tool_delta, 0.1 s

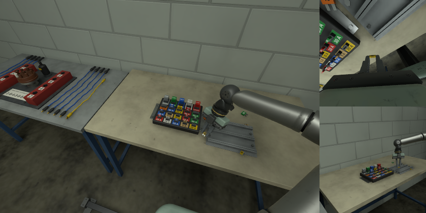R 226 599 410, -28 94 -20, 58 0 -81, 18. Base. Camera 689, 0 71 70, 100 0 0

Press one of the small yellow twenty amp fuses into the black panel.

R491449495497535480482 B500500500
